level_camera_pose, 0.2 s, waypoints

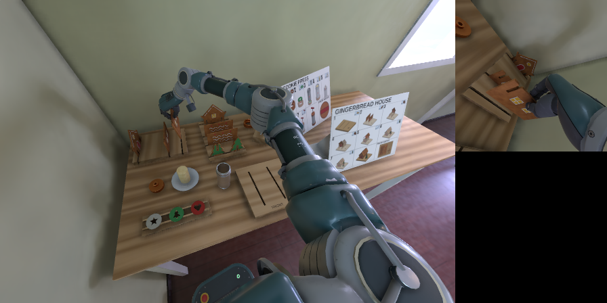R -252 423 582, -13 92 36, -96 -2 -27, 1, tips 13 42 124, 19 57 126, 4 58 128, -10 40 66, -21 39 59. Base. Head -26 49. Camera 600, 0 75 66, 100 0 0
R437606396487592536404498473001t500500500i500500500m500500500r500500500l500500500 B500500500 E500500

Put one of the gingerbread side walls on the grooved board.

R437603396488592536404498473000t500500499i500488496m500494497
